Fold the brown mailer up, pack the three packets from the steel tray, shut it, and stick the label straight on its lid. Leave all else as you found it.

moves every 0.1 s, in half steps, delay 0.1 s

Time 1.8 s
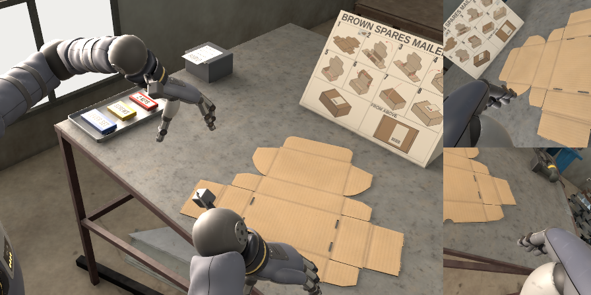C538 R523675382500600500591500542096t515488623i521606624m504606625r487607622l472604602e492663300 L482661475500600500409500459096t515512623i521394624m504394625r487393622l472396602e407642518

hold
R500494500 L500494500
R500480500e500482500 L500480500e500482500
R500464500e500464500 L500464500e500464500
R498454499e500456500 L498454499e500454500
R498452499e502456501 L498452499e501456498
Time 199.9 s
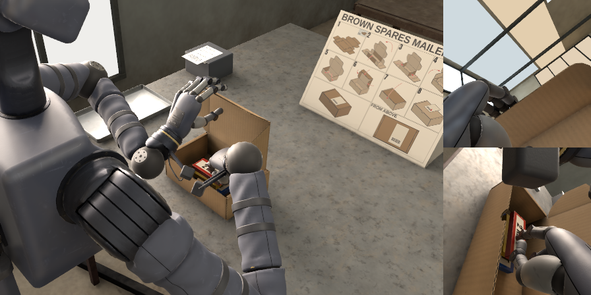C538 R507700475523594524450490586000t533578595i529610621m505540564r490537559l478538555e521694376 L501658502571510570492599493048t515485624i521422626m504422625r488421621l472419609e417666531

Le456572475
Le458568469
Ri502495502 Le459566465
Le462566459
Le463564454
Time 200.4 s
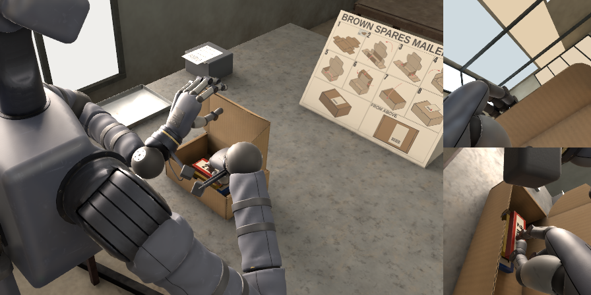C538 R507700475523594524450491586000t533578595i529610621m505540564r490537559l478538555e521694376 L500658502571511570492599493048t515485624i521422626m504422625r488421621l472419609e405684523

Le465560449
Le467558443
Le470554437
Le473552434
Le475548428
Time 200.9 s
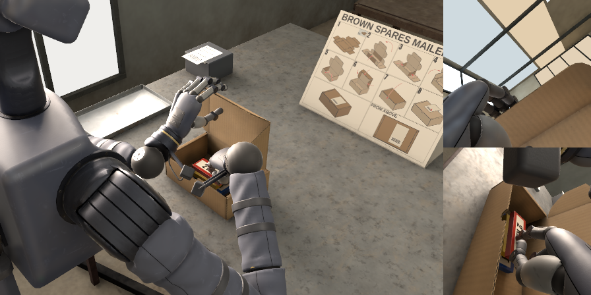C538 R507700475523594524450491586000t533578595i529610621m505540564r490537559l478538555e521694376 L500658502571511570492599493048t515485624i521422626m504422625r488421621l472419609e397700507

Le479546424
Le481540418
Ri502494502 Le484536415
L484498510497502503500e473526427
L460492521493506508500e452512467
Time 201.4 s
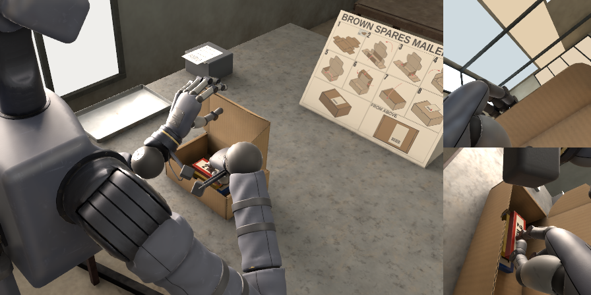C538 R507700475523594524450490586000t533578595i529610621m505540564r490537559l478538555e521694376 L499658503571512569491599492048t515485624i521422626m504422625r488421621l472419609e391710485

L443490535489510509500e434494515
L439492546487514512500e424478548
L446500551487520518500
L453506552487526518500
L458512548490530515500
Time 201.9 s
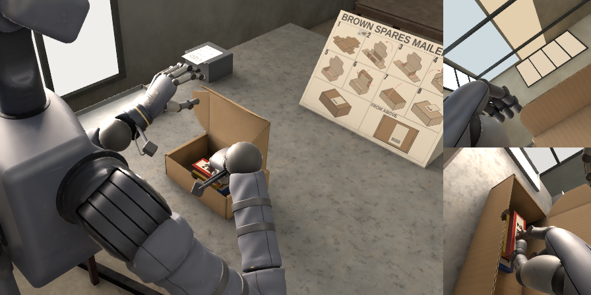C538 R507700475523594524450490586000t533578595i529610622m505540564r490537559l478538555e521694376 L485658514579529555475596484048t515485624i521422626m504422625r488421621l472419609e369702499

L465518544493532515500
L470522540493532515500
L473522540493532515500
L474526539494534513500
L476530537495534515500
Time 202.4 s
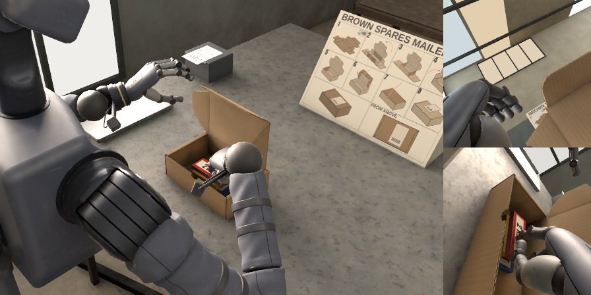C538 R507700475523594524450490586000t533578595i529610622m505540564r490537559l478538555e521694376 L477664524586543526458590489048t515485624i521422626m504422625r488421621l472419609e346680513

L474536536497534516500
L474540536498534514500
L474544536500534516500
L474546536501534517500e499490507
Ri502495501 L474548536501532517500e508494512
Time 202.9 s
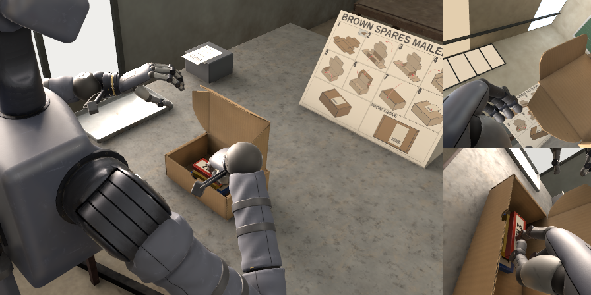C538 R507700475523594524450491586000t533578595i529610622m505540564r490537559l478538555e521693376 L469675533583556498444583504048t515485624i521422626m504422625r488421621l472419609e341673514

L473550535500532516500e514492520
L473548535500534516500
L476548534501534517500
L482536524502526513500
Ri501494502 L491516511500512506500
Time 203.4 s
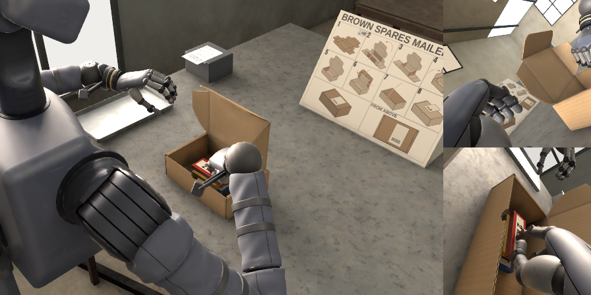C538 R507700475523594524450491586000t533578595i529610621m505540564r490537559l478538555e521694376 L462688540571566476437575522048t515485624i521422626m504422625r488421621l472419609e347671520

hold
hold
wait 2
Ri502493503
L504502501
Ri502494503
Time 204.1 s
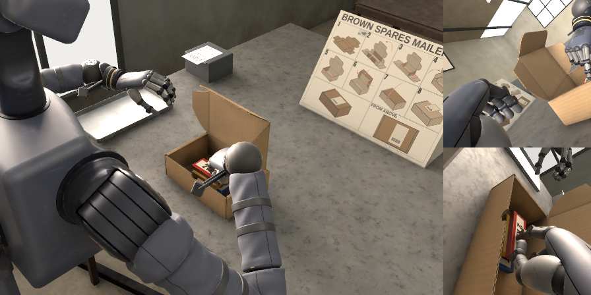C538 R507700475523594524450491586000t533578595i529610622m505540564r490537559l478538555e521694376 L462689541570567475437574522048t515485624i521422626m504422625r488421621l472419609e347671521

Ri502494502
Ri502495502
Ri502494502
Ri502496501 Lt501500500i500499500
Ri502494501 Lt518491500i501489500m500494502r500499500
Lt544469492i502465494m500474502r499488501l499496499
Ri502495501 Lt552448476i504451484m500450495r498470498l494483495
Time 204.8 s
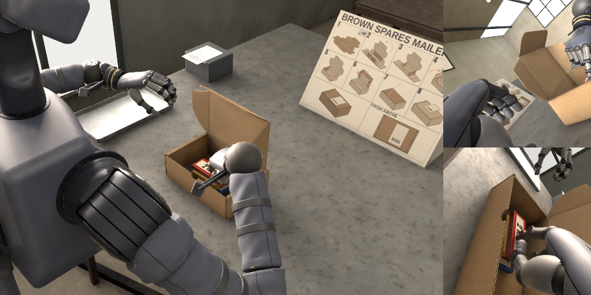C538 R507700475523594524450491586000t533578595i529610621m505540564r490537559l478538555e521694376 L462689541570567475437574522050t535476625i522408625m503413627r487418622l472418609e347672521

Lt534434459i504452476m501436478r496451488l491472488
Lt498437456i503469479m501453476r496449477l491469482
Ri502494502 Lt485459470i502485487r497466479l494477483
Lt489484488
Lt497500502i501503503m500510508r500499499l498495495
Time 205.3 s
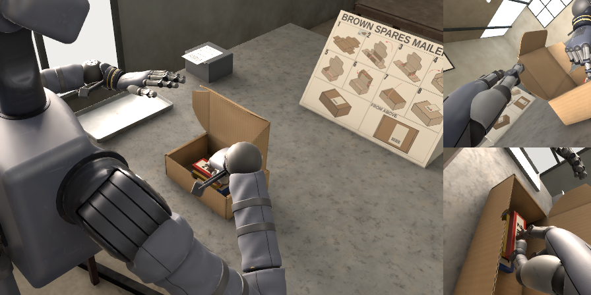C538 R507700475523594524450491586000t533578595i529610621m505540564r490537559l478538555e521694376 L462689541570567475437574522029t559397574i526358599m504349604r483358600l461381589e347672521

Lt496509512i502510509m500555523r501526517l500508507
Lt488516517i502522517m501600499r505580514l506546517
Lt478519515i502524517m501594456r507601474l515578494
Lt478516510i501520512m500555442r506572444l516569462
Lt486508502i500512506r503528450l516535454
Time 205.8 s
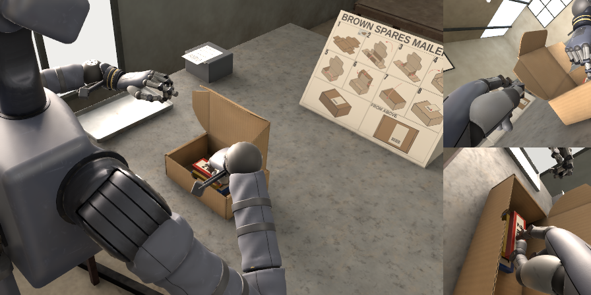C538 R507700475523594524450491586000t533578595i529610621m505540564r490537559l478538555e521694376 L462689541570567475437574522000t539418594i529384619m505459580r490461584l473457585e347672521

Ri502494503 Ll506505470
Lt499502501m500500494r500500495l501501492
L509502502502502501500t500502501m500499495r500499495l500499495
L541508514502510504500t500502500
Ri502493502 L571512522502516507500r500500498l500500498
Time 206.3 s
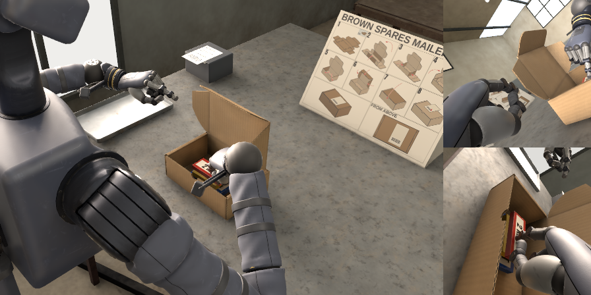C538 R507700475523594524450491586000t533578595i529610622m505540564r490537559l478538555e521694376 L465689542568568474437573525000t533422595i529390621m505460564r490463560l478462555e352673523

L574514509502514507500r500500499
L559514490502508504500
Ri501494501 L542514473502504501500
Ri501495501 L530512468l500499500
L517506478
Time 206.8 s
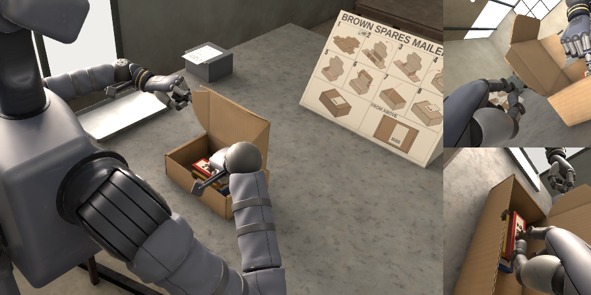C538 R507700475523594524450491586000t533578595i529610621m505540564r490537559l478538555e521694376 L480693538564571469437571531000t533422594i529390621m505460564r490463559l478463555e366677527

hold
hold
hold
hold
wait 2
Ri502495502 L502502501e495478512
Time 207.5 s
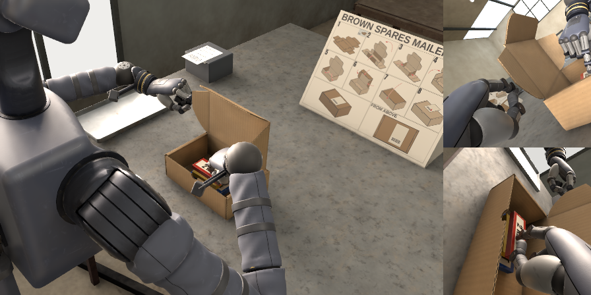C538 R507700475523594524450491586000t533578595i529610621m505540564r490537559l478538555e521694376 L480693537564570469437571531000t533422594i529390621m505460564r490463559l478462555e366677526

Le492462522
Le492462522
Le493466518
L500500500e496466517
L491500492500508500500e496476510
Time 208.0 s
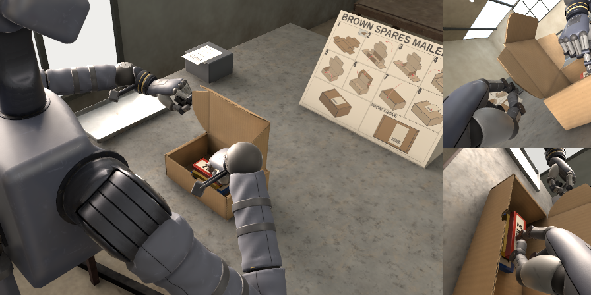C538 R507700475523594524450491586000t533578595i529610621m505540564r490537559l478538555e521694376 L481694537564570469437571531000t533422594i529390621m505460564r490463559l478462555e365668532

L480500480500518500500
L479500469500518500500
L484500460499516502500
L491500452499508502500
L499500446500498500500
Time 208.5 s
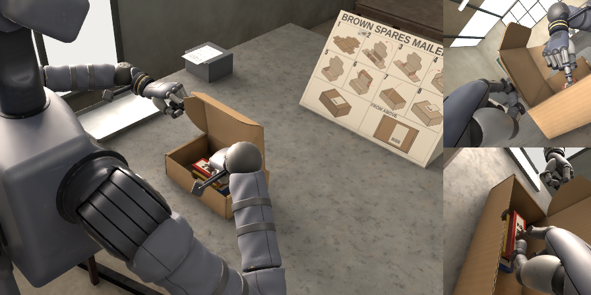C538 R507700475523594524450491586000t533578595i529610621m505540564r490537559l478538555e521693376 L476693529559571461440571538000t533422594i526392622m505460564r490463559l478462555e362666532

Ri501494501 L509502444502490501500i503497499
L518500449502484501500i504496498
L522500456501476498500i505496498
L527502460501470498500
L523500470500470500500i503497499
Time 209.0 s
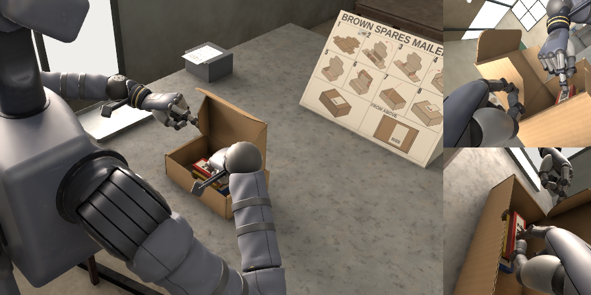C538 R507700475523594524450491586000t533578595i529610621m505540564r490537559l478538555e521694376 L480694516565571473434571527000t533422594i530391621m505460564r490463559l478462555e357666530

Ri502494502 L519498482500474500500
L516500487500478500500i500498499
Ri502494503 L518500492500478500500i499498499
L525502493500474500500
Ri502493503 L529502494500468500500i499499500
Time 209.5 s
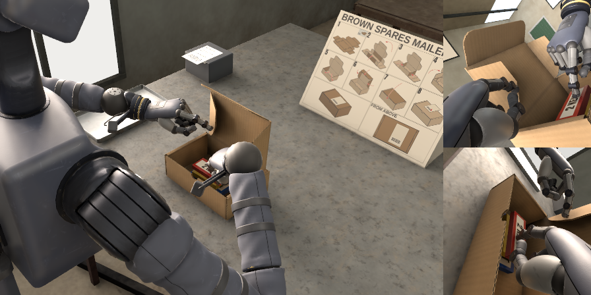C538 R507700475523594524450491586000t533578595i529610621m505540564r490537559l478538555e521694376 L486693513570571489430571511000t533422594i531389621m505460564r490463559l478462555e358665531

L523500498500474500500i499499500
L511500502502486501500i498499500
Li498499500
Li498500500
Li498500500
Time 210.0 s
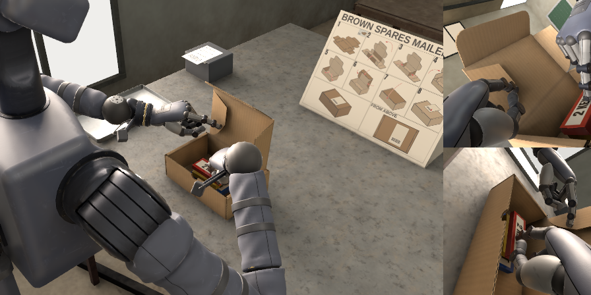C538 R507700475523594524450491586000t533578595i529610622m505540564r490537559l478538555e521694376 L489693513571571498429571503000t533422594i529389621m505460564r490463559l478462555e361663533

Ri502494502
Li498501500
hold
Li498501501
Ri502494501 Li498501501
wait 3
Ri501492502 L500502500
L484502497500506500500
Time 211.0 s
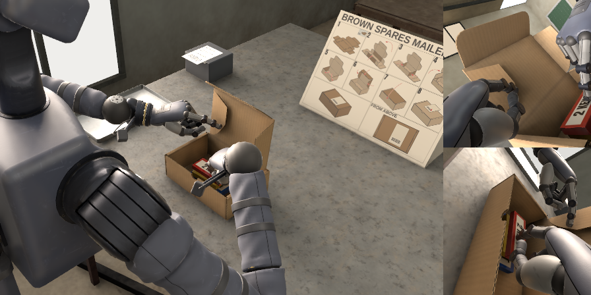C538 R507700475523594524450491586000t533578595i529610621m505540564r490537559l478538555e521694376 L489693513571571498429571503000t533422594i529390621m505460564r490463559l478462555e361663533

Ri501492503 L464500496500514500500
Ri502494503 L448500505499518502500i499501500
Ri502493503 L445502518499522502500
L448498526500518503500
L454490526501512508500i501499500e464476490
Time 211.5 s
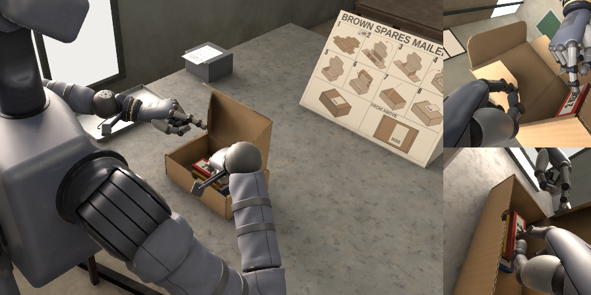C538 R507700475523594524450491586000t533578595i529610621m505540564r490537559l478538555e521694376 L477693515569571488430570513000t533422594i527391622m505460564r490463559l478462555e348664526

L457486516501508511500e469458499
Ri501493502 L456488502502506513500e470450501
L470492495i501500500e479462500
L489496498500502503500e492484501
Le502496501
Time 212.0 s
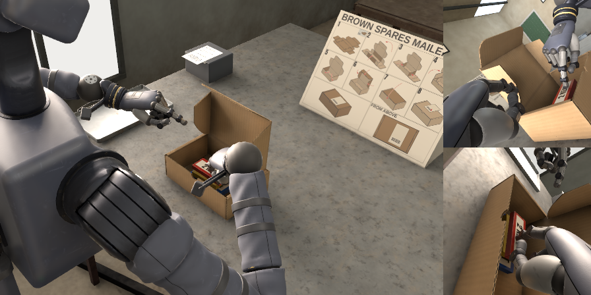C538 R507700475523594524450491586000t533578595i529610621m505540564r490537559l478538555e521694376 L467690517563577485426564518000t533422594i529390622m505460564r490463559l478462555e342655526

hold
hold
hold
R503502497e500492503 L502492501e500494500
R501486498e500476503 L502478501e500478500
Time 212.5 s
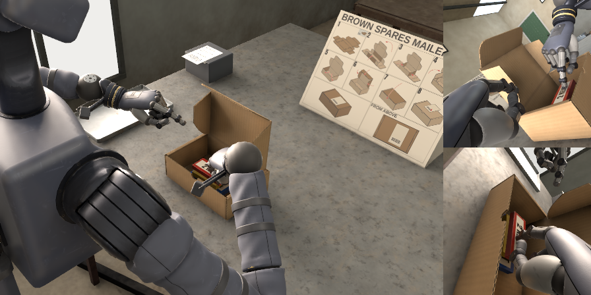C538 R507700475523594523450491586000t533578595i529609622m505540564r490537559l478538555e521693376 L467690517562577485425564518000t533422594i529390622m505460564r490463559l478462555e342654526

R501468498e502462504 L501464498e500462500
R501458498i500501500e502456504 L500458497e500458500
R500462500i499505499e502460501 L500462500e500462500
R500476500i499506498e500474500 L500478500e500476500
hold
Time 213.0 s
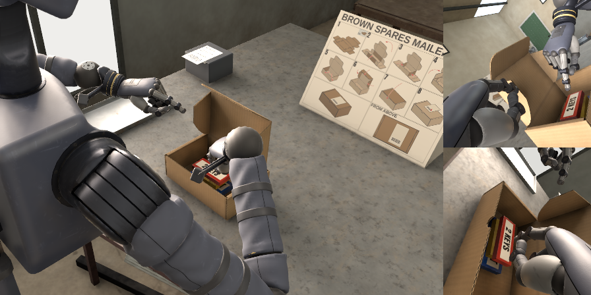C538 R507691475524595522449493586000t533578595i529608622m505540564r490537559l478538555e521683376 L467681517562577485425564518000t533422594i529390622m505460564r490463559l478462555e342644526

hold
R500500500
hold
hold
R498488475500512503500
R498478448502524507500
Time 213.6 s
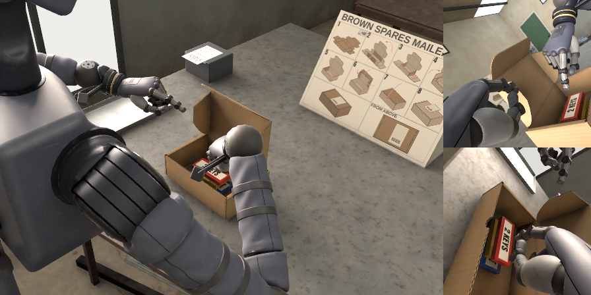C538 R507690473524595521453493588000t533578595i529610621m505540564r490537559l478538555e521684375 L467681517562577485425564518000t533422594i529390622m505460564r490463559l478462555e342644526

R506478431505526512500
R523486425506520518500
R543490426507512522500e492470390
R553490435507506522500e493460398
R537492460504502514500e497472439 Le502490504
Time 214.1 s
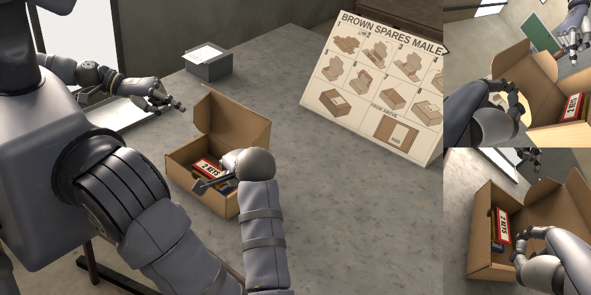C538 R515686454511596524469481593000t533578595i529610621m505540564r490537559l478538555e519678349 L467681517562577485425564518000t533422594i529390622m505460564r490463559l478462555e342644526

R513498488502500504500 Le505480510
Le504476511
Le505478510
Le505478510
hold
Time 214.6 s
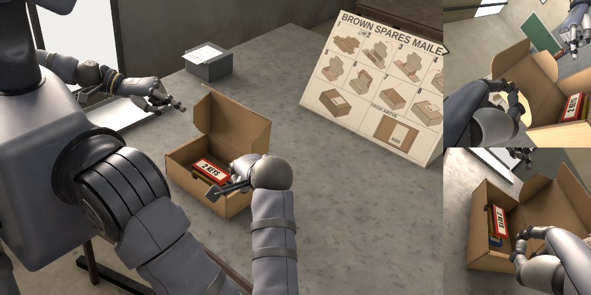C538 R516686452509596525470479593000t533578595i529610621m505540564r490537559l478538555e519676347 L467681517562577485425564518000t533422594i529390622m505460564r490463559l478462555e343639528

Le506482508
hold
Le506482508
Le508478509
hold
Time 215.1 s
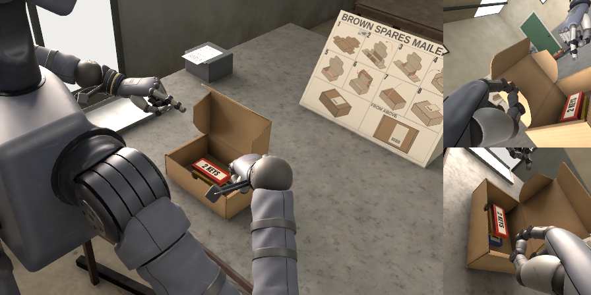C538 R516686452509597524470479593000t533578595i529610621m505540564r490537559l478538555e519676347 L467681517562577485425564518000t533422594i529390622m505460564r490463559l478462555e345634530

Le508484507
hold
Le508484507
hold
R522496490502496507500 L497484503501498496500e497484500
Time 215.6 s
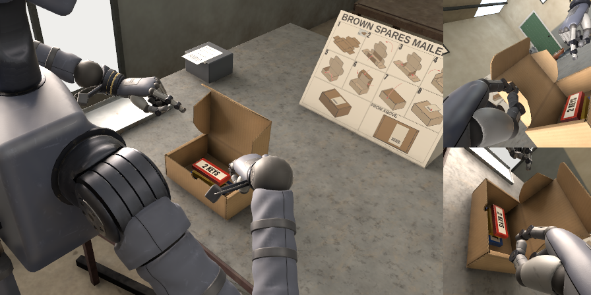C538 R516686452509597524470479593000t533578595i529610621m505540564r490537559l478538555e519676347 L467681517562577485426564518000t533422594i529390622m505460564r490463559l478462555e346630532

R559488474504488517500 L493464508500496487500
R585482481506482521500 L498444509502496486500
R591480508506478521500 L506434505502496491500
R589478535501474520500e547500586 L517430502500494497500
R586476553498470517500 L524434500502494501500
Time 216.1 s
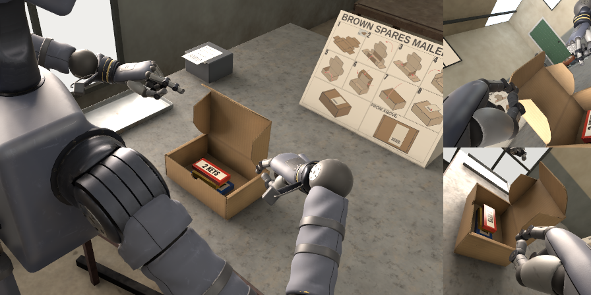C538 R536681452488595527458470586000t533578595i529610621m505540564r490537559l478538555e527671353 L468666518569572488430570516000t533422594i529390622m505460564r490463559l478462555e343626530

R573476566500470516500 L535446490502492504500
R556478572500472513500 L548460481502488507500
R531482580496474510500 L558474473505486510500
R508484589493476508500 L562482469506486511500
R487488589495480506500 L558494463505484510500e582512534
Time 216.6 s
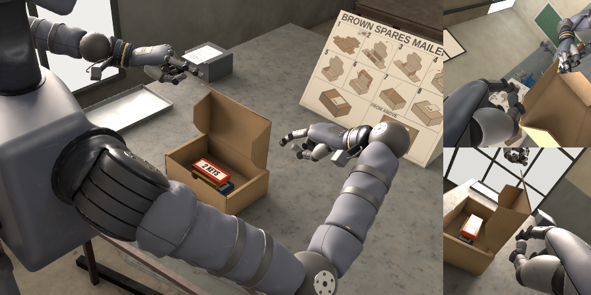C538 R547676473469593519441465573000t533578595i529610621m505540564r490537559l478538555e537665388 L481656513564577498424564510000t533422594i529390622m505460564r490463559l478462555e355625537

R469492582496486505500 L552502458506482508500e584516531
R453496573497490503500 L546508456508480507500e590524525
R442498567499494502500 L541514453509478505500e595534519
R438502565497496500500 L529512464507482501500e575526512
R437502564497496503500 Le534510503
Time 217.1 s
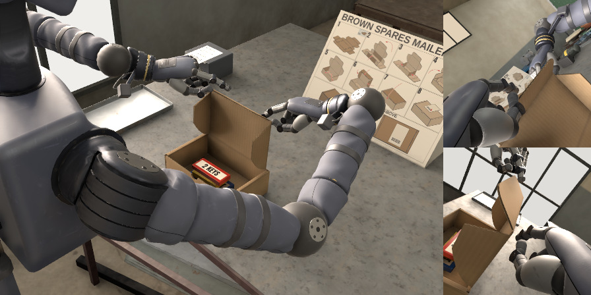C538 R534675493465593513435466568000t533578595i529610621m505540564r490537559l478538555e534662407 L493659502559580513419559500000t533422594i529390622m505460564r490463559l478462555e379632543

R452500546 L501500498502498501500
R477500520500500500500 L497500500
R496500502
hold
hold
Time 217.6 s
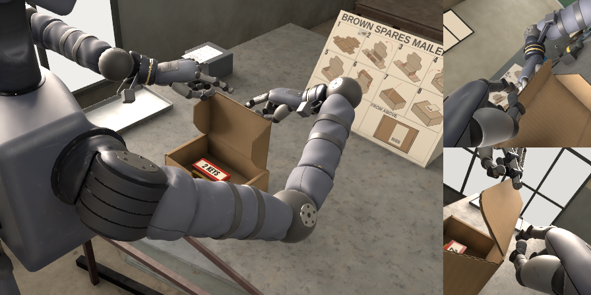C538 R528675499464593512434466567000t533578595i529610621m505540564r490537559l478538555e532662412 L493659502558580515419559500000t533422594i529390622m505460564r490463559l478462555e380631543

hold
hold
L497498500
hold
hold
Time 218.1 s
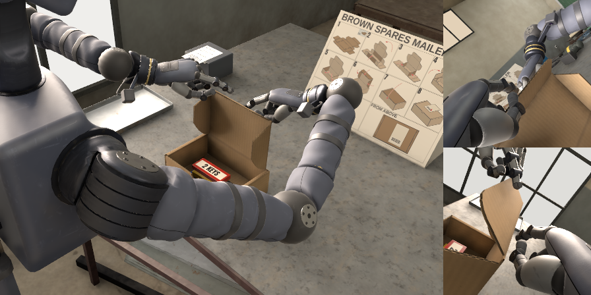C538 R528675499464592512434466567000t533578595i529610621m505540564r490537559l478538555e532662412 L493659502558580515419559500000t533422594i529390622m505460564r490463559l478462555e379631543

R498500499 L498502499
R491498489 L491512489
R482498481 L481526479500500497500
R480498480 L475546473503502487500
R482498481 L472560471506504478500
R480498480 L472564471505506476500
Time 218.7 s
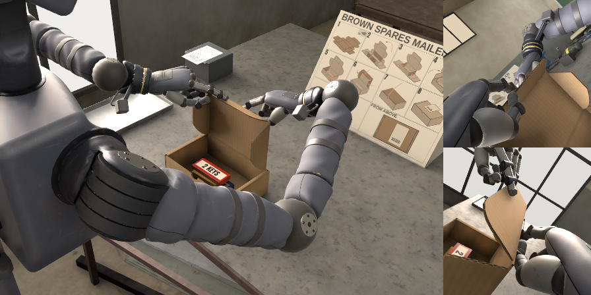C538 R524675495464593512434466567000t533578595i529610621m505540564r490537559l478538555e532665407 L489665498563576515423564501000t533422594i528389621m505460564r490463559l478462555e374642540

R476502476 L474562472504506477500r500499499
R472510471 L474560472503504484500
R471518469 L472558471e476540476
R473526474 L475558473i501503501e486528483
R476534476 L480556480500500500500e490526484
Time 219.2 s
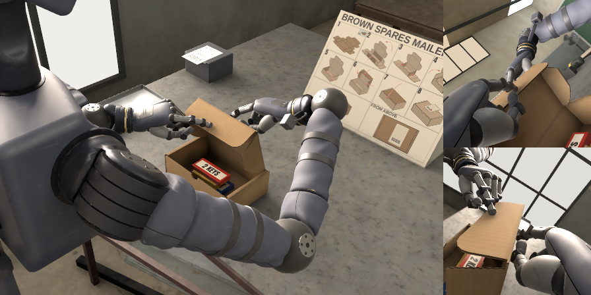C538 R517677488464593512434466567000t533578595i528610621m505540564r490537559l478538555e530672399 L482680490574565515434574506000t533422594i529387620m505460564r490462558l478462554e366656533

R480540480 L483556483i500505501
R483538483 L486552485i500505501
R489524491 L492536491i499505501
Ri501497502
hold
